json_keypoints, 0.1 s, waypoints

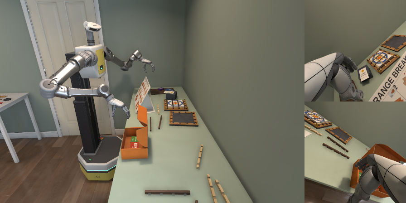R 374 -464 934, 0 0 -100, 99 -14 0, 104, tips 9 -10 133, 25 113 134, 7 113 136, -12 114 131. L 562 257 1110, 17 -2 -99, -98 14 -17, 64, tips 12 -11 134, 25 -91 136, 7 -91 136, -11 -91 131. Base. Camera 666 -1595 1524, -4 92 -39, 100 3 -2
{"right": {"points": [374.0, -464.3, 1053.8, 312.8, -455.9, 933.8, 435.4, -472.8, 933.9], "thumb": [8.8, -10.0, 132.9], "index": [24.9, 112.9, 134.4], "middle": [6.6, 112.7, 135.6], "ring": [-11.8, 113.6, 131.2]}, "left": {"points": [541.4, 259.6, 1228.3, 520.6, 263.2, 1102.8, 603.0, 251.6, 1117.3], "thumb": [12.0, -10.5, 133.9], "index": [25.1, -91.2, 135.6], "middle": [7.0, -91.2, 135.6], "ring": [-11.0, -91.3, 131.4]}, "base": [0.0, 0.0, 0.000]}

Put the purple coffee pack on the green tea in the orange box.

{"right": {"points": [373.8, -463.3, 1054.3, 312.7, -455.2, 934.2, 435.4, -471.6, 934.4], "thumb": [8.9, -9.2, 133.5], "middle": [6.6, 112.5, 135.6]}, "left": {"points": [546.3, 272.3, 1224.5, 525.3, 275.8, 1099.0, 608.2, 264.1, 1113.6], "thumb": [12.0, -9.5, 133.9], "index": [25.1, -91.4, 135.6], "middle": [7.0, -91.3, 135.6], "ring": [-11.0, -93.3, 131.3]}, "base": [0.2, 0.8, 0.000]}
